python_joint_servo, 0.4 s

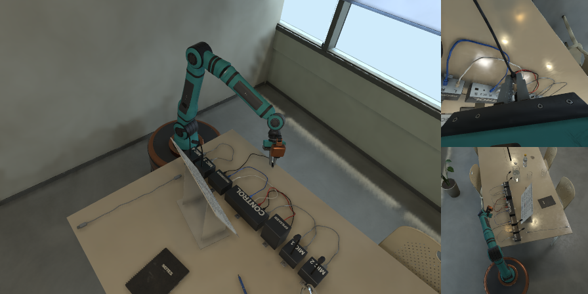R joints -49 7 107 -30 50 68, 593 474 853, 50 -2 -87, 5 100 1, 10. Base. Camera 1540 55 1929, -70 10 -71, 7 100 7
arm.servo_j([-0.850, 0.115, 1.865, -0.529, 0.881, 1.183])
arm.gripper.move(0.010)
base.move(0.000, 0.000, 0.000)

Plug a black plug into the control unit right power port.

arm.servo_j([-0.826, 0.245, 1.704, -0.571, 1.135, 1.590])
arm.gripper.move(0.000)
